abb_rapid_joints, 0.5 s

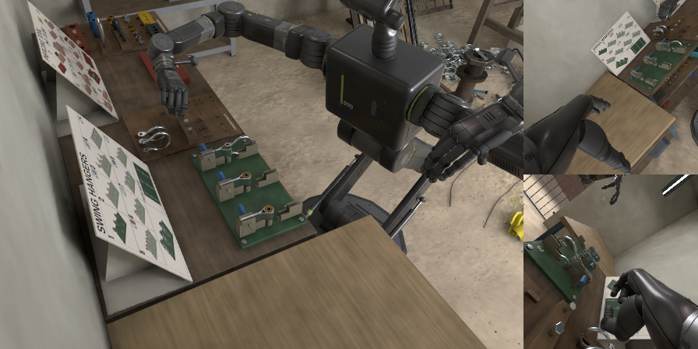R joints 105 78 -93 89 153 -59 -94, 522 -331 109, 41 39 -83, 7 89 45, 8, tips 18 30 106, 18 63 108, 7 44 75, -10 40 66, -21 39 60. L joints 127 81 -55 108 114 -109 12, 326 365 311, 0 0 -100, -87 49 0, 96, tips 15 12 123, 21 -106 124, 4 -106 125, -13 -107 122, -28 -104 102. Torso joints 171. Base. Camera 999 546 861, -48 -52 -71, -75 67 2
T_ROB_R: MoveAbsJ [105.3,78.3,-93.0,89.1,152.9,-59.5,-94.4], vmax, fine, tool0;
T_ROB_R: g_MoveTo 8.5;
T_ROB_R: Set_thumb [17.8,30.0,106.1];
T_ROB_R: Set_index [17.7,63.4,107.7];
T_ROB_R: Set_middle [6.6,43.6,74.7];
T_ROB_R: Set_ring [-9.8,40.3,66.2];
T_ROB_R: Set_little [-21.1,39.3,59.7];
T_ROB_L: MoveAbsJ [127.5,80.5,-55.0,108.2,114.4,-108.6,11.5], vmax, fine, tool0;
T_ROB_L: g_MoveTo 96.0;
T_ROB_L: Set_thumb [15.1,12.0,123.1];
T_ROB_L: Set_index [21.1,-105.7,124.2];
T_ROB_L: Set_middle [4.0,-106.2,125.3];
T_ROB_L: Set_ring [-12.5,-106.9,121.5];
T_ROB_L: Set_little [-28.1,-104.4,102.2];
Set_torso [171.0];
Set_base [0.0,0.0,0.0];

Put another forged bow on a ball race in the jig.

T_ROB_R: MoveAbsJ [103.1,69.9,-90.2,66.1,154.3,-72.7,-100.9], vmax, fine, tool0;
T_ROB_R: g_MoveTo 8.6;
T_ROB_R: Set_thumb [17.9,29.8,106.2];
T_ROB_R: Set_index [17.9,63.1,107.5];
T_ROB_R: Set_middle [6.5,43.6,74.8];
T_ROB_R: Set_ring [-9.9,40.3,66.4];
T_ROB_R: Set_little [-20.9,39.3,59.8];
